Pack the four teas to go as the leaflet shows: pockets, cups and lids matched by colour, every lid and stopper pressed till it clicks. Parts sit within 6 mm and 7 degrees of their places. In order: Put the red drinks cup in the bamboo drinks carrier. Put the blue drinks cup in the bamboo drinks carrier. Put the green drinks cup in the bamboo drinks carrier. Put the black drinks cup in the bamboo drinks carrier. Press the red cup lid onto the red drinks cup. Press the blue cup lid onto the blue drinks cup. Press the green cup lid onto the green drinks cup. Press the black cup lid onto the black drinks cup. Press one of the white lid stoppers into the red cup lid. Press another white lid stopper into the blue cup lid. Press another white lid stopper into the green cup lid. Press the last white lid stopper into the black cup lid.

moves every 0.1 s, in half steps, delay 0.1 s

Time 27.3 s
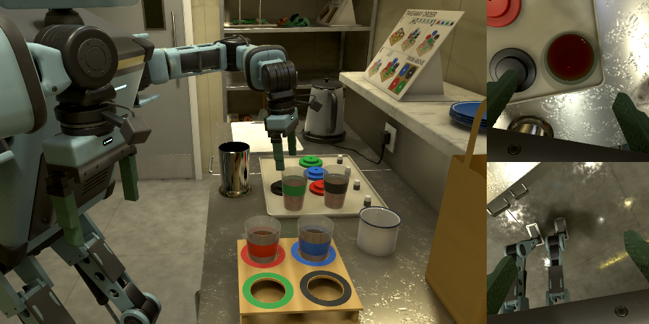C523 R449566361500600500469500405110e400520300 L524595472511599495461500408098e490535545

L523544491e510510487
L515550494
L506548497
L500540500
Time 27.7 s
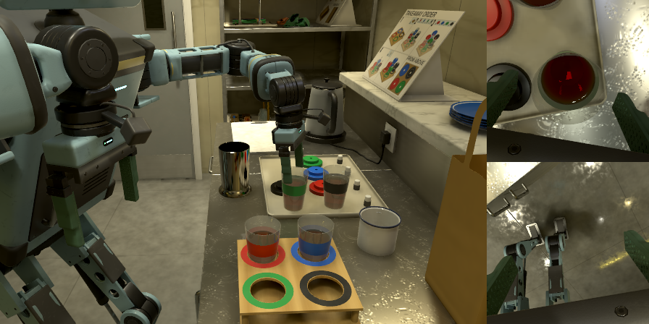C523 R449566361500600500469500405110e400521300 L528605471511599496461500408098e492539542

L498528500
L500514500
hold
L500500500
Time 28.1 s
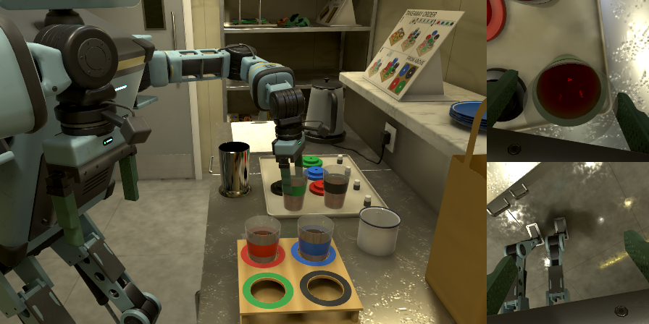C523 R449566361500600500469500405110e400521300 L528610471511599495461500408098e492540542

L500500500500500500467
hold
hold
hold
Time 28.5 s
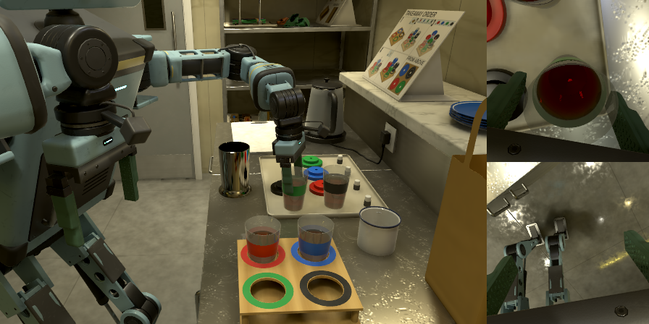C523 R449566361500600500469500405110e400521300 L528610471511599495461500408071e492540542

hold
hold
hold
L500500500500500500490
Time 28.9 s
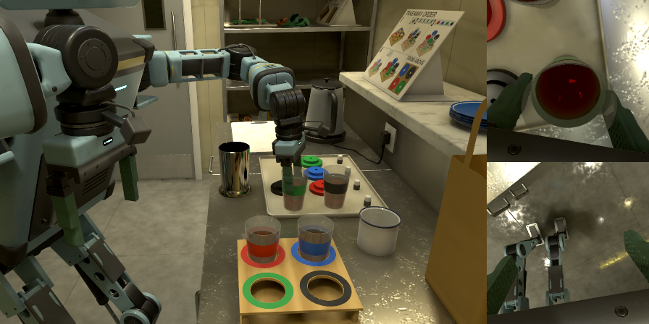C523 R449566361500600500469500405110e400521300 L528610471511599496461500408071e492540542

hold
hold
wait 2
L500484500
L500464500
